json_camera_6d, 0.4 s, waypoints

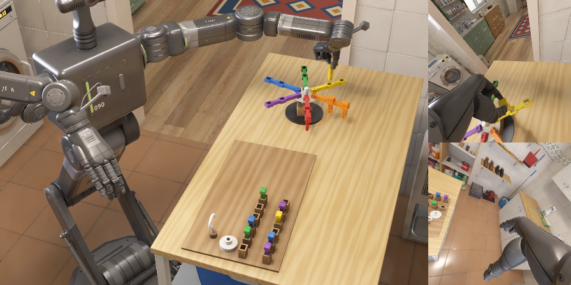R -259 85 1452, 3 77 63, 68 45 -58, 96, tips 15 -12 123, 21 106 124, 4 106 125, -13 107 122, -28 104 102. L 415 -280 2169, 19 70 69, 42 57 -70, 5, tips 15 -32 124, 16 -59 125, 7 -45 63, -10 -42 56, -22 -42 51. Base. Camera 1352, -3 -78 -63
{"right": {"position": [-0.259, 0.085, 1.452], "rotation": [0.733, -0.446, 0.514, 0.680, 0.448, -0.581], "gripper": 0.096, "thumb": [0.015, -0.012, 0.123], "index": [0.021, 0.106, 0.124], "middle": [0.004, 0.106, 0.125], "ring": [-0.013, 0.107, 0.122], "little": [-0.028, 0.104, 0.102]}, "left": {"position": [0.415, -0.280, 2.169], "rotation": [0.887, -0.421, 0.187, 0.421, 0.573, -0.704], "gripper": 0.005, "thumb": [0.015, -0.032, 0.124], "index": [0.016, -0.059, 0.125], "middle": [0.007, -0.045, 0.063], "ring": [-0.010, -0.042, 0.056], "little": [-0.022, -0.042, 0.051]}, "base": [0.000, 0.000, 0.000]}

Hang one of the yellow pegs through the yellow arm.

{"right": {"position": [-0.259, 0.085, 1.452], "rotation": [0.733, -0.446, 0.514, 0.680, 0.448, -0.581], "gripper": 0.096, "thumb": [0.015, -0.012, 0.123], "index": [0.021, 0.106, 0.124], "middle": [0.004, 0.106, 0.125], "ring": [-0.013, 0.107, 0.122], "little": [-0.028, 0.104, 0.102]}, "left": {"position": [0.418, -0.267, 2.179], "rotation": [0.885, -0.422, 0.198, 0.432, 0.579, -0.691], "gripper": 0.000, "thumb": [0.017, -0.044, 0.121], "index": [0.018, -0.048, 0.121], "middle": [0.007, -0.044, 0.063], "ring": [-0.010, -0.042, 0.056], "little": [-0.021, -0.041, 0.051]}, "base": [0.000, 0.000, 0.000]}
